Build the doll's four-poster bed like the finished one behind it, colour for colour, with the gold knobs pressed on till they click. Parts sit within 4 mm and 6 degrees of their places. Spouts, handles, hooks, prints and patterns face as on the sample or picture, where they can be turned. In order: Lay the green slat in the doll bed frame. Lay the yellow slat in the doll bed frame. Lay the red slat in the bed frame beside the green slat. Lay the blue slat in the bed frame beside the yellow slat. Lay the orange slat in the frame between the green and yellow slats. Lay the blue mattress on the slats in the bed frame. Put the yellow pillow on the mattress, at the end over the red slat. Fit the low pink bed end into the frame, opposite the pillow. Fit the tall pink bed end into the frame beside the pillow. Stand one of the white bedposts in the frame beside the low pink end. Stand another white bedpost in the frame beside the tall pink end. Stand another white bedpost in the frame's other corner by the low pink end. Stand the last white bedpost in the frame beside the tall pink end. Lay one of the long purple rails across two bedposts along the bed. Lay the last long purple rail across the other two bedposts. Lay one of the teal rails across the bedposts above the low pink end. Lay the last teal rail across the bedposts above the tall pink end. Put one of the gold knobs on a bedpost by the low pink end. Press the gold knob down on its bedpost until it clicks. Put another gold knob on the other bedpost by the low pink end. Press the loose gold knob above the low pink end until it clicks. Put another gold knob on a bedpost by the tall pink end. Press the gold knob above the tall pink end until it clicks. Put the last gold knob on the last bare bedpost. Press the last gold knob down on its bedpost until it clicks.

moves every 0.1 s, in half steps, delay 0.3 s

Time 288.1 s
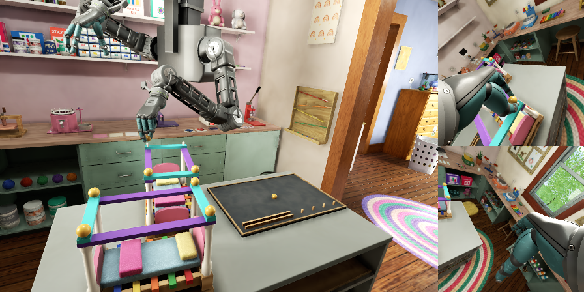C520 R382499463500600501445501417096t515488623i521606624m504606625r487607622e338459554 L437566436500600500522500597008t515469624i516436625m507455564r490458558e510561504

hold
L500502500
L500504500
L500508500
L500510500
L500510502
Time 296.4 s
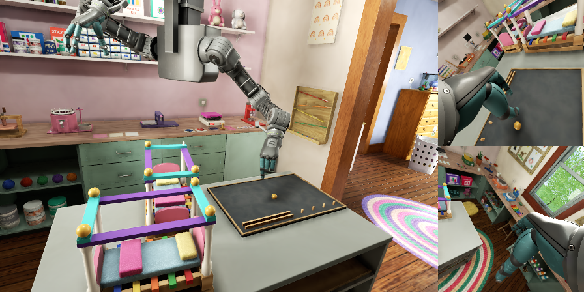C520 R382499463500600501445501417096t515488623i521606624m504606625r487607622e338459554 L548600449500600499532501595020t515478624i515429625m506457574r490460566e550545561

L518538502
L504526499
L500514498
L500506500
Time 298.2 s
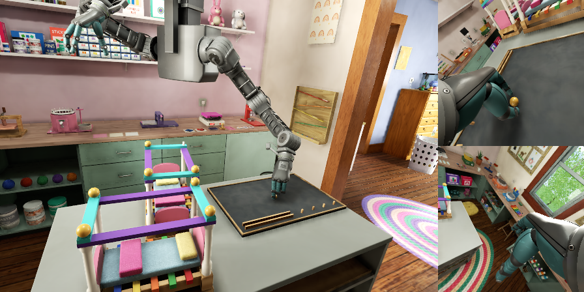C520 R382499463500600501445501417096t515488623i521606624m504606625r487607622e338459554 L559622450500600499533501594020t515478624i515429625m506457574r490460566e548548555

Lt500498500i500502500
L498502500t501495499i501506499m500500498r500499498
Lt500490500i500510500m500500501r500500501
Lt500498500i500502500m500500501r500500501
Lt500495499i500505499m500500498r500500498
Lt501495499i501505498
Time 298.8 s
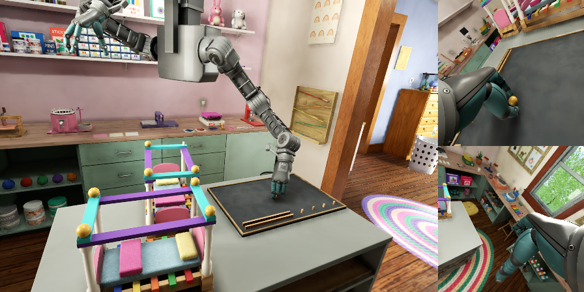C520 R382499463500600501445501417096t515488623i521606624m504606625r487607622e338459554 L559623450500600499533501594015t515475624i516433625m506457573r490459565e547549555

Lt501494499i501506499m500500497r500500497
Lm500500497r500500497
Lt500495499m500500497
Li500505499m500500497r500500497
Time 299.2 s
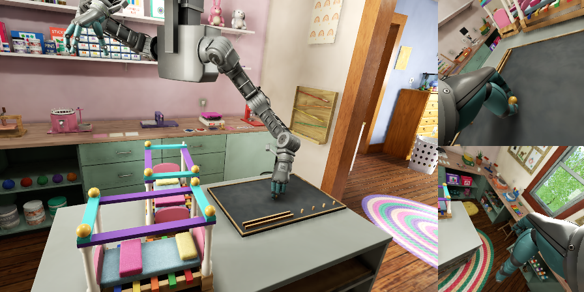C520 R382499463500600501445501417096t515488623i521606624m504606625r487607622e338459554 L559623450500600499533501594008t515470624i516437624m506456572r490459563e547549555

Lt500494499m500500497r500500497
Li500506499m500500497r500499498
L500496500
L500482500m500499498r500499499
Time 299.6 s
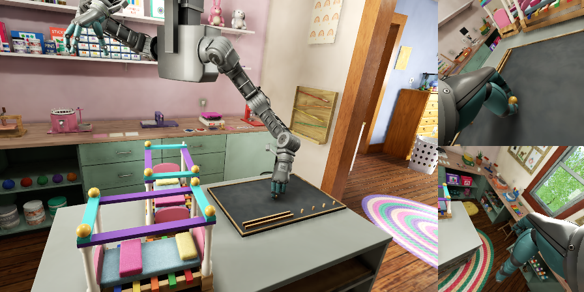C520 R382499463500600501445501417096t515488623i521606624m504606625r487607622e338459554 L559623450500600499533501594008t515470624i516437625m506456568r490460560e547549555

L498466500
L485452501500506500500
L467444500500514500500
L447438498500524500500
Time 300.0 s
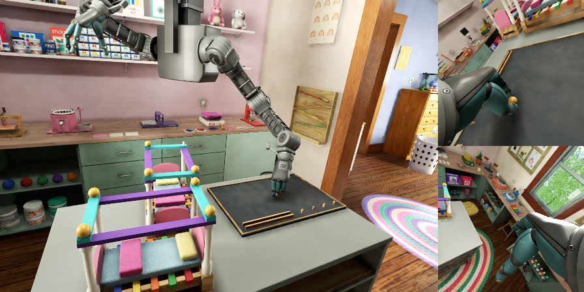C520 R382499463500600501445501417096t515488623i521606624m504606625r487607622e338459554 L559620450500600499533501594008t515470624i515437625m507456565r490458558e548548556

L431434496500532500500
L423436496502536500500
L420440498502536500500
L420442498500536502500
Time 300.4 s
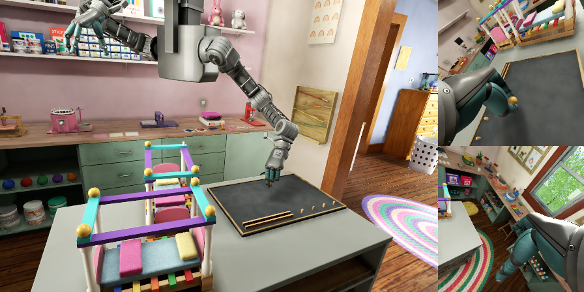C520 R382499463500600501445501417096t515488623i521606624m504606625r487607622e338459554 L550607450501600499546501589008t515470624i515437625m507455565r490458558e551545558

L420444498500536502500
L421446496502536500500
L421446496500536500500
L421448496500536502500
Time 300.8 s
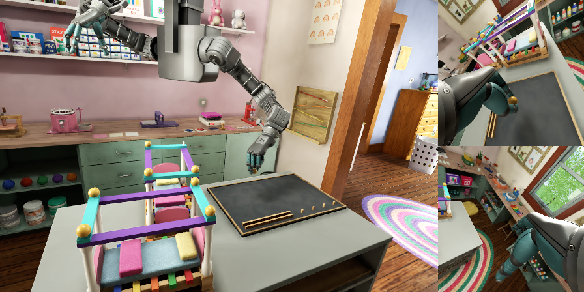C520 R382499463500600501445501417096t515488623i521606624m504606625r487607622e338459554 L533594449500600499568501573008t515470624i515437625m507455565r490458558e555541555

L420452498502536500500
L421452496500536500500
L423454496500536500500
L423458496502536500500
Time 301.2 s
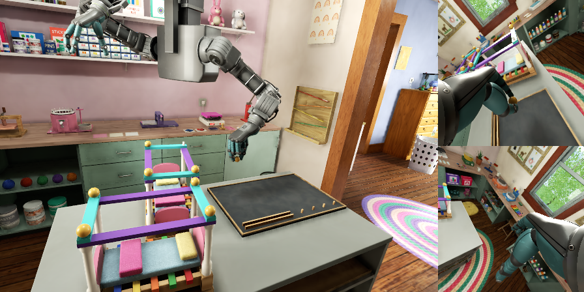C520 R382499463500600501445501417096t515488623i521606624m504606625r487607622e338459554 L515583448500600499585500552008t515470624i515437625m507455565r490458558e559538547

L421460494502536500500
L421460496500536502500
L422462498500536502500
L423466496500536500500e496462413
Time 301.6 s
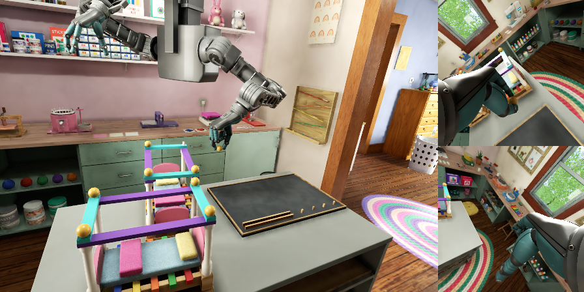C520 R382499463500600501445501417096t515488623i521606624m504606625r487607622e338459554 L498573447501600499596499527008t515470624i515437625m507455565r490458558e561535532

L423468494500536500500
L431474496502532500500
L441484498501526502500
L455498498500520502500
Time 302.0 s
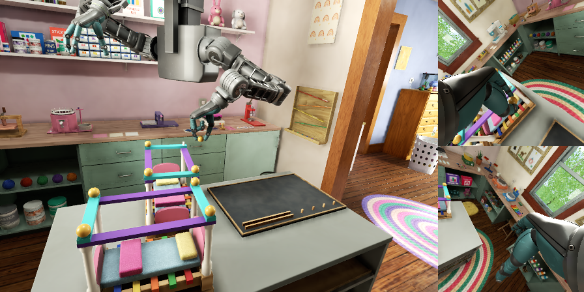C520 R382499463500600501445501417096t515488623i521606624m504606625r487607622e338459554 L480565446501600499600499499008t515470624i515437625m507455565r490458558e561528514

L468510497500514502500
L484518498500508500500
L494520501
L498514501
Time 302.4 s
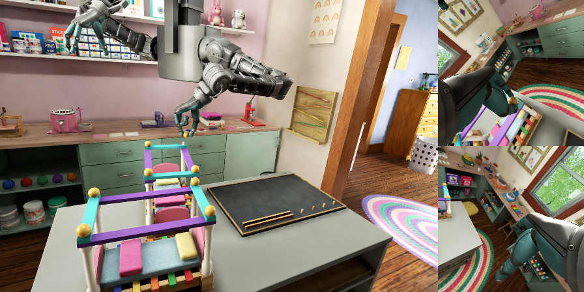C520 R382499463500600501445501417096t515488623i521606624m504606625r487607622e338459554 L469562445500600499598499481008t515470624i515437625m507455565r490458558e558520499

L500506500
hold
hold
hold
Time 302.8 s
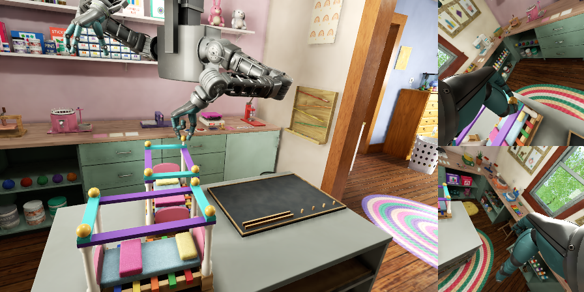C520 R382499463500600501445501417096t515488623i521606624m504606625r487607622e338459554 L467566445500600499598499478008t515470624i515437625m507455565r490458558e556520497

hold
L498502500500500502500
L498504500
L498508500
L500510500
L500510500
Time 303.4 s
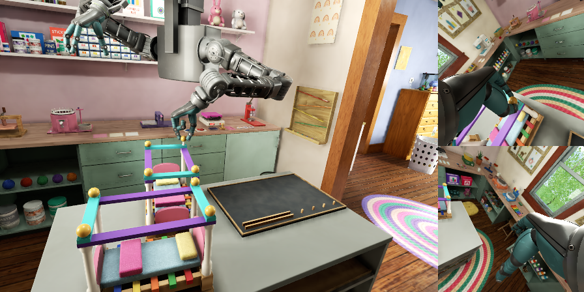C520 R382499463500600501445501417096t515488623i521606624m504606625r487607622e338459554 L467566445500600499598500478008t515470624i515437625m507455565r490458558e556520497

L500510500
L500510500
hold
L500504500
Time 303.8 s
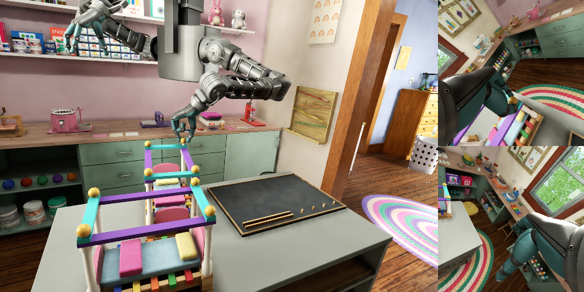C520 R382499463500600501445501417096t515488623i521606624m504606625r487607622e338459554 L467568445500600499598500478008t515470624i515437625m507455565r490458558e556521497

hold
hold
hold
L500498500t500497499i500503499
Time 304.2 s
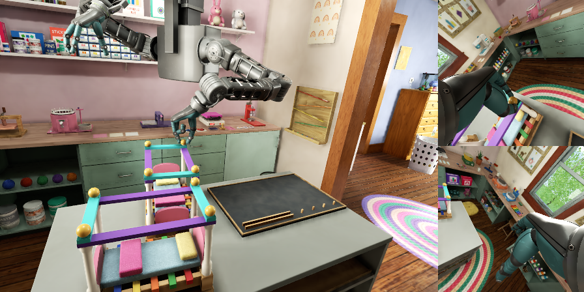C520 R382499463500600501445501417096t515488623i521606624m504606625r487607622e338459554 L467569445500600499598500478008t515470624i515437625m507455565r490458558e556522498

Lt500501500i500501500
L500498500t500502500i500498500
L500496500t500504500i500496500
L500492500i500496500
L500488500t500495500i500505500m500501510r500502508
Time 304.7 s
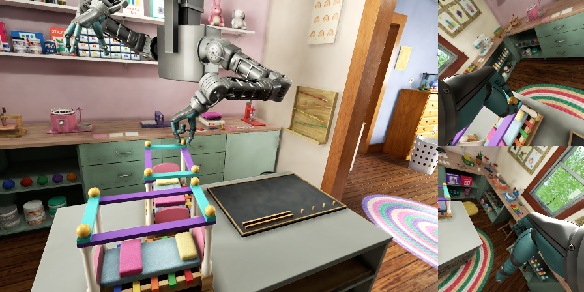C520 R382499463500600501445501417096t515488623i521606624m504606625r487607622e338459554 L467569445500600499598500478010t515471624i515437626m507455565r490458558e556522498

L498486500t500495500i500505500
L499488498502500500500i500506500r500501507
L499492498t500496500i501506500
L500496500i501506500
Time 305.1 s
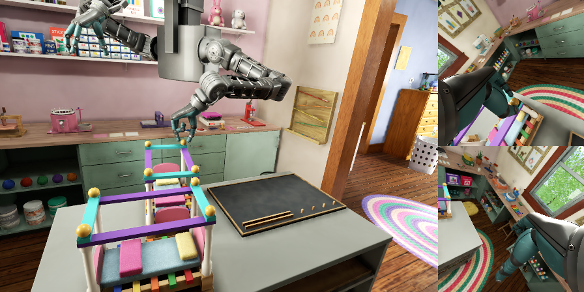C520 R382499463500600501445501417096t515488623i521606624m504606625r487607622e338459554 L467567445500600499598500478010t515471624i515436626m507457570r490460562e556521497

Lt500497501i501507500
L500498500t500496500i501506499
Lt500495500i500505499
Lt500494500
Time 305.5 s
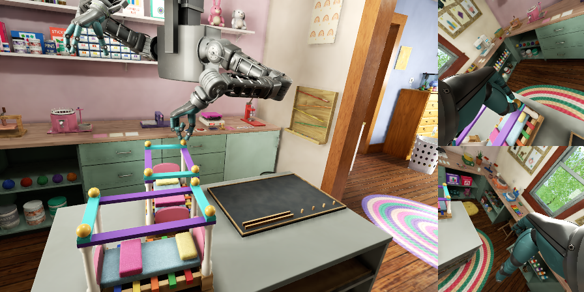C520 R382499463500600501445501417096t515488623i521606624m504606625r487607622e338459554 L467566445499600499598501478001t515466624i516443626m507456574r490460566e556521497

Lt500495500
Lt500495500i500501500
Lt501494498i501506498m500500499r500500499
L502502500t501489496i502512496m500500497r500500497
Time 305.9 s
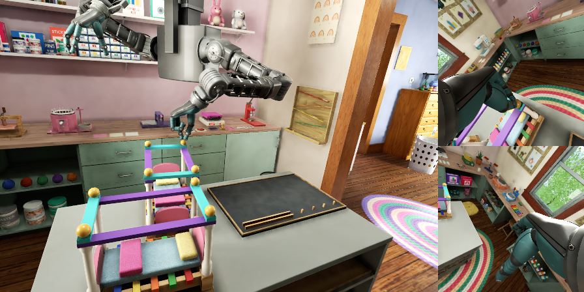C520 R382499463500600501445501417096t515488623i521606624m504606625r487607622e338459554 L466565445499600499598501478000t515461625i517448625m507456575r490460566e556521497

L502504500t500495498i501506498
L501508502499500498500t500494498i501507498m500500497r500500497
L501512502t501489496i502512496m500500497r500500497
L503516505500500500500t501492497i501508497m500500497r500500497
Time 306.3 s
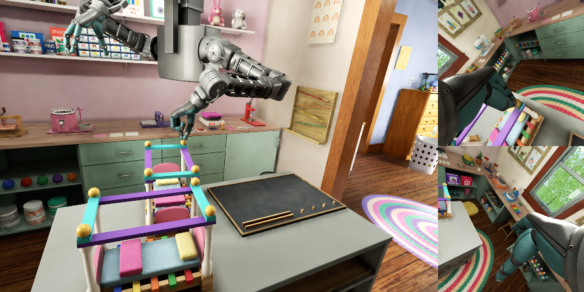C520 R382499463500600501445501417096t515488623i521606624m504606625r487607622e338459554 L467566445499600499598501478000t515459624i517449625m507456573r490460564e556521497

L503522507m500500497r500499498
L504528509
L504532509
L506536510e501502504
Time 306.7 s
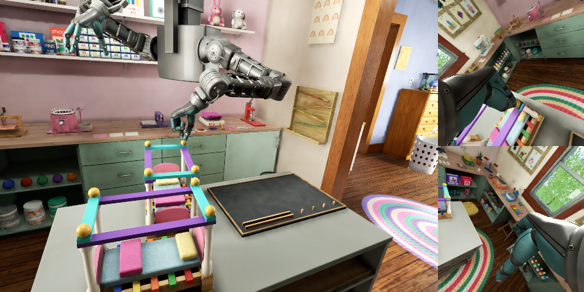C520 R382499463500600501445500417096t515488623i521606624m504606625r487607622e338459554 L467566445499600498598500479000t514460624i517449625m507456569r490460561e556521497

L505540512
L505542512
L505542514
hold
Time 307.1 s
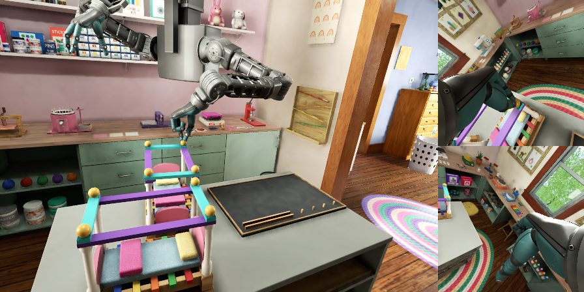C520 R383499463500600500445500417096t515488623i521606624m504606625r487607622e338459554 L467567445499600498598501479000t514460624i516448626m507456567r490459560e556521498

L505542512
L504534509
L504524507
L503516505
L501508502
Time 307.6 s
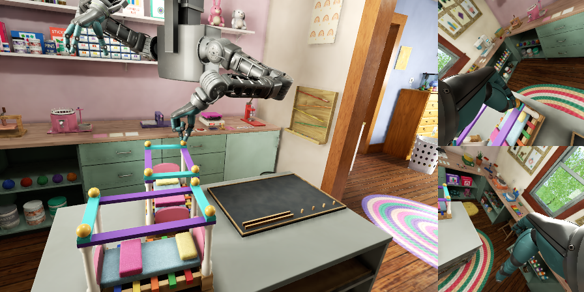C520 R383499463500600500445500417096t515488623i521606624m504606625r487607622e338459554 L466567445499600497598501479000t514461624i516448626m507456567r490459560e557520498

L500498500
L500492498t502492498m500500501
L500492498
Lt502491498i502509497m499500500
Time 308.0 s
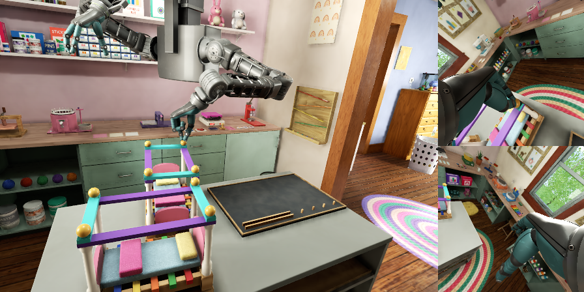C520 R382499463500600501445501417096t515488623i521606624m504606625r487607622e338459554 L467566445500600499598500478000t514460624i517448626m507456567r490459560e556520497

Lt502490497i502510497m500500499r500499499
Lt502489496i502512496m500500498
L500498500r500499499
L507488497t502497498i500503499m500500501r500500501
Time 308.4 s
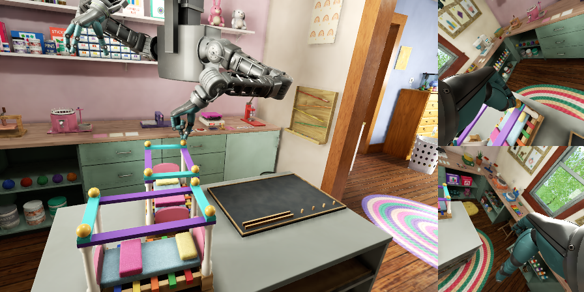C520 R382499463500600501445501417096t515488623i521606624m504606625r487607622e338459554 L467565445500600499598500478000t514459624i517449626m506456568r490459560e556520497

L516472493t501512500i498486501m500500505r500501504
L527458488t501522500i498476501m500500506r500501505
L539446484t500522500i498474500m500500506r500501505
L550436479t500514500i499484499m500500502
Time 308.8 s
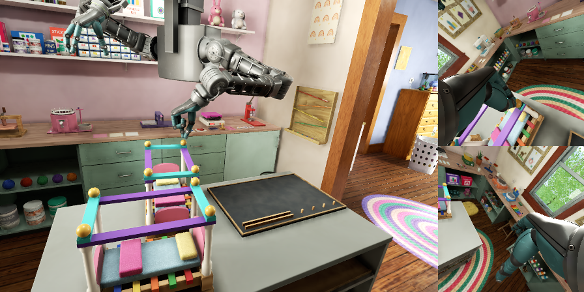C520 R382499463500600501445501417096t515488623i521606624m504606625r487607622e338459554 L468563445500600499598500478000t514460624i517449625m506456567r490458560e556519497

L557432476i500494499m500500502
L555440478
L546452480
L532466485
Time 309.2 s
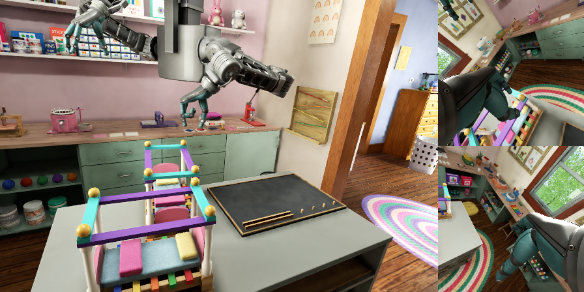C520 R382499463500600501445501417096t515488623i521606624m504606625r487607622e338459554 L477550441499600499598500479027t515482624i515424625m506456574r490459565e558518498

L521480491
L511490496
hold
hold
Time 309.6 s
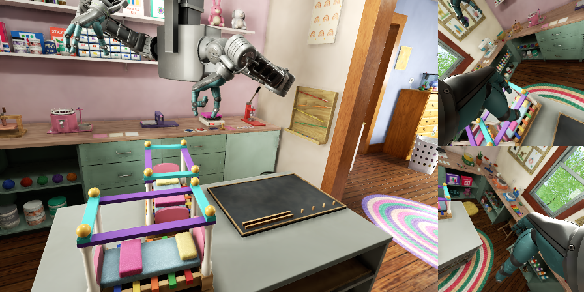C520 R382499463500600501445501417096t515488623i521606624m504606625r487607622e338459554 L486541437499600499598501479029t515483624i515423625m506456575r490459566e559517499

hold
hold
hold
hold
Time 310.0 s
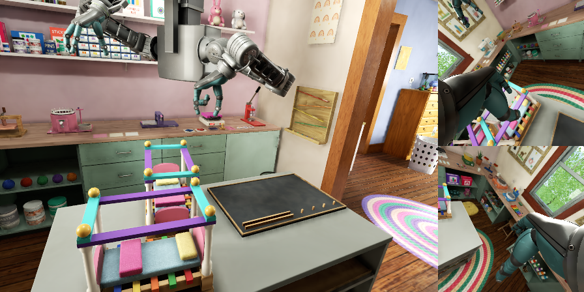C520 R382499463500600501445501417096t515488623i521606624m504606625r487607622e338459554 L487540437500600499598500478028t515483624i515423625m506456575r490459566e559517499

hold
hold
hold
hold
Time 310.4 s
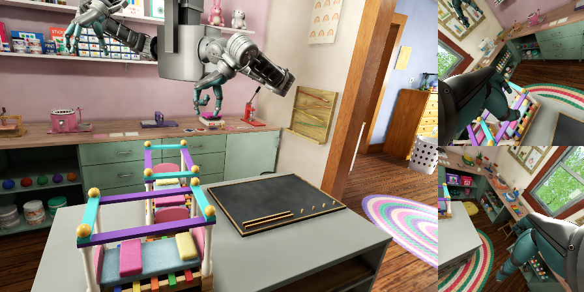C520 R382499463500600501445501417096t515488623i521606624m504606625r487607622e338459554 L487540437500600499598500478028t515483624i515423625m506456575r490459566e559517499

hold
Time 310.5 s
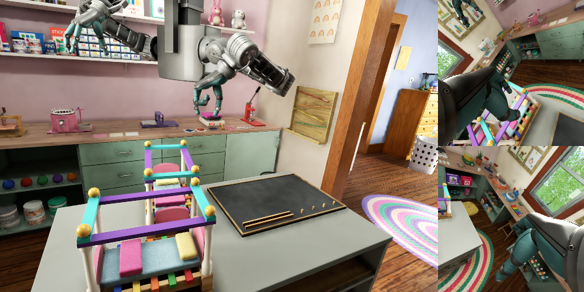C520 R382499463500600501445501417096t515488623i521606624m504606625r487607622e338459554 L487540437500600499598500478028t515483624i515423625m506456575r490459566e559517499

hold
hold
hold
hold
hold
hold
hold
L500500498
hold
L500500500
done
